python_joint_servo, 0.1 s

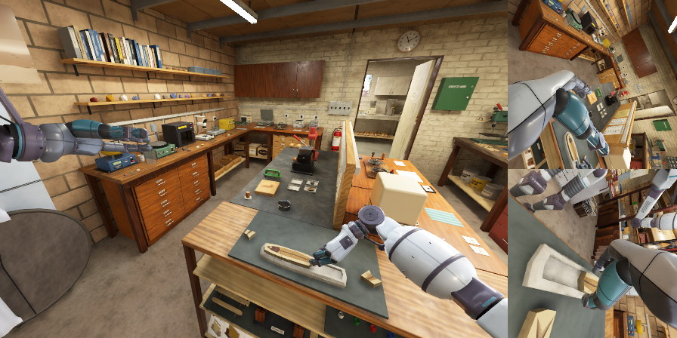R joints 56 42 -49 80 109 -81 -131, 701 -180 86, 40 49 -77, -77 63 0, 38, tips 22 18 153, 22 98 154, 9 54 92. L joints 30 58 24 136 71 -78 120, 533 336 591, 55 -82 -14, -75 -56 35, 119, tips 21 14 152, 30 -130 154, 6 -130 154. Torso joints 563. Camera 128 11 700, 91 11 -39, 12 -99 0
right.servo_j([0.975, 0.736, -0.848, 1.398, 1.906, -1.406, -2.291])
right.gripper.move(0.038)
right.move_thumb(0.022, 0.018, 0.153)
right.move_index(0.022, 0.098, 0.154)
right.move_middle(0.009, 0.054, 0.092)
left.servo_j([0.521, 1.008, 0.411, 2.365, 1.246, -1.360, 2.097])
left.gripper.move(0.119)
left.move_thumb(0.021, 0.014, 0.152)
left.move_index(0.030, -0.130, 0.154)
left.move_middle(0.006, -0.130, 0.154)
torso.move(0.563)

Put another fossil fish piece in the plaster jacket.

right.servo_j([0.871, 0.864, -0.810, 1.571, 1.858, -1.126, -2.049])
right.move_thumb(0.021, 0.018, 0.153)
left.servo_j([0.519, 1.008, 0.410, 2.363, 1.245, -1.360, 2.096])
